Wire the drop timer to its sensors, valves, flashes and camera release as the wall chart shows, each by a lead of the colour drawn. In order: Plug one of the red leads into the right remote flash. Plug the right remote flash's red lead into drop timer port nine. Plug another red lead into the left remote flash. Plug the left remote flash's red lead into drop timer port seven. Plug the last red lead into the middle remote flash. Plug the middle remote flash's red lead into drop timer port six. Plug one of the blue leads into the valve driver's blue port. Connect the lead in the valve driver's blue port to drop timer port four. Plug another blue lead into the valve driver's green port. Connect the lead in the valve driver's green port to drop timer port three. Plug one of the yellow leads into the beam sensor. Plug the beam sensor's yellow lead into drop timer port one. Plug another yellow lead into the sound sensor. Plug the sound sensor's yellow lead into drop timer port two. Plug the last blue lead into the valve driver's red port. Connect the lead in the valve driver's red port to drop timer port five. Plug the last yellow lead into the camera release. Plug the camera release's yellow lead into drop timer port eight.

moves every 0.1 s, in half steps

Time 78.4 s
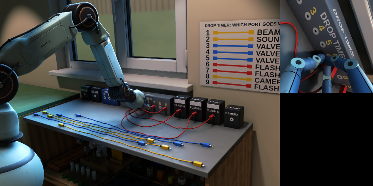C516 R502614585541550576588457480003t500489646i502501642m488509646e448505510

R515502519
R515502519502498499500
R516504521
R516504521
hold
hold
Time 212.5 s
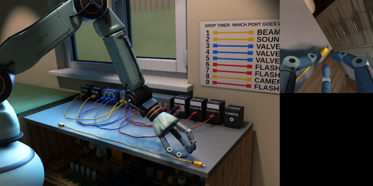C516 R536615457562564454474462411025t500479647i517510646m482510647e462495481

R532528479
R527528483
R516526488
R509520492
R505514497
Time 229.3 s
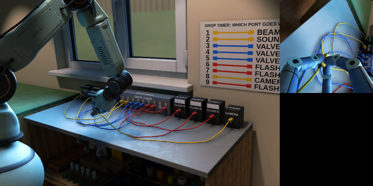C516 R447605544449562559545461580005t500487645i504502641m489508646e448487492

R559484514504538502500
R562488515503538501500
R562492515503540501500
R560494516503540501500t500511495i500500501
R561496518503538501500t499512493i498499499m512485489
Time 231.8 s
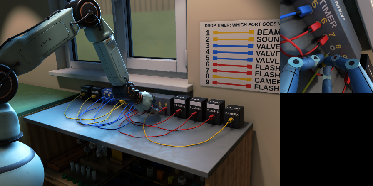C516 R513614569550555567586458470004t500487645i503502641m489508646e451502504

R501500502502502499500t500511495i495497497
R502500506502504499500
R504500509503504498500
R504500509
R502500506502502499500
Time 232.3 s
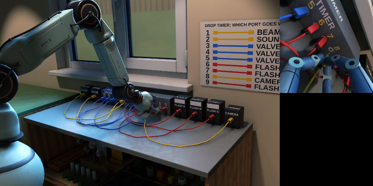C516 R513614571552553567584458467004t500487646i503502641m490508646e451503506

hold
R501500502
hold
hold
R501500502
R503500505
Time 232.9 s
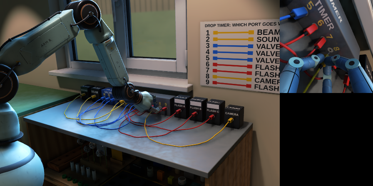C516 R514614571553553567584458466004t500487646i503502641m490508646e451503506

R504500507
R505500508
R509500511
R510500512
R510502512
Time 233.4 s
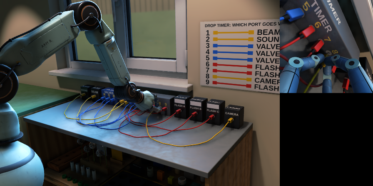C516 R515614573553553566584458466004t500487646i503502641m489508646e451504507

R511502514t500513493i492496495m517488489
R512502516t500514492i490495493m519487487
R512500516t500516491i489494492m521486485
R514502517
R514502517
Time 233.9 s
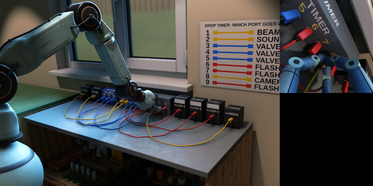C516 R517614575553553566584458466003t500487645i502501640m489507645e451505507

hold
R509502511
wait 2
R506502506t500514493i492495495m519488488
R503502501t500505496i501501500m509494494
R502502499502498499500t500496500i511507505m497500500
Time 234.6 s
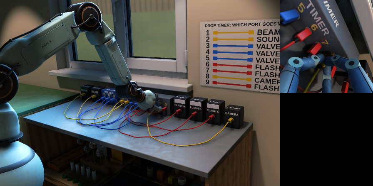C516 R517614575553553566584458466004t500487645i503502641m489508646e451505507

R501500497t500493501i515509506m493502501
R494494490t500493502i514508506m492503502
R486486478t500490502i510506503m489505502
R476472466t500481501i513508501m480510501
R469458456t500487500i511506500m481510500
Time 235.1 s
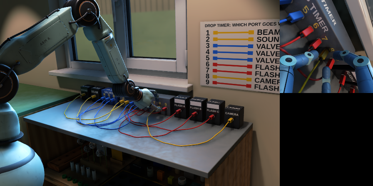C516 R513610570553552567584458467042t500469647i523514647m474514647e450501505

R461446447t500494499m491505499
R458438442m500501500
R457434440t500501500m504499500
R457432440m503499500
R458428442m502499500
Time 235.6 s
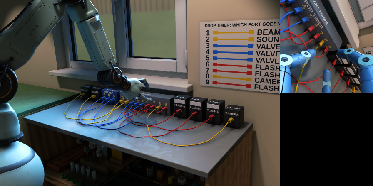C516 R501593554553552567584458466050t500467647i528516647m471517647e440482494

R460428445
R466434451
R472446461
R481460474
R488472484
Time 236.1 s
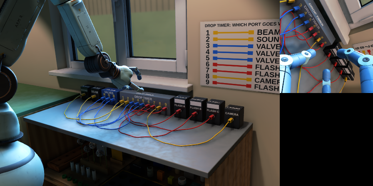C516 R493578544553552567584458467050t500467647i528516647m472516647e428468482

R495486492
hold
hold
hold
hold
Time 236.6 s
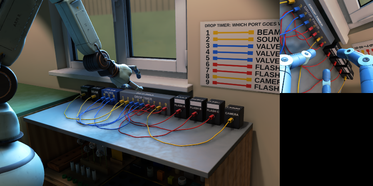C516 R493577543553552567584458467050t500467647i528516647m472516647e426467481

hold
hold
hold
hold
hold
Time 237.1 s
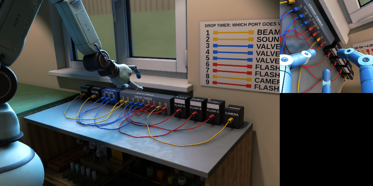C516 R493577543553552567584458467050t500467647i528516647m472516647e426467481

done
